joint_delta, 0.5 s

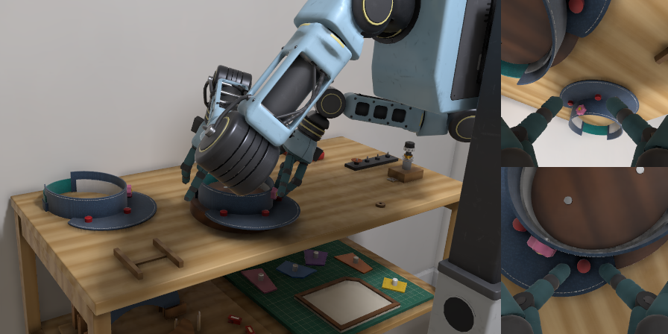R joints 20 10 -55 94 29 -68 76, 407 86 876, 19 46 -87, 93 -38 0, 112, tips 19 -89 118, 19 88 118, -19 23 131, -19 -23 131. L joints -6 44 -17 125 26 -83 -23, 421 273 925, 37 4 -93, -50 85 -16, 112, tips 18 88 118, 19 -88 118, -19 -30 131, -19 30 131. Torso joints 817. Base. Camera -556 864 1365, 76 -56 -34, -57 -82 5

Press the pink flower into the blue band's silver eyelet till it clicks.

R500495498481500513494500i500500500m500500499r500500500 Li500500500m500500500r500500500 B500500500
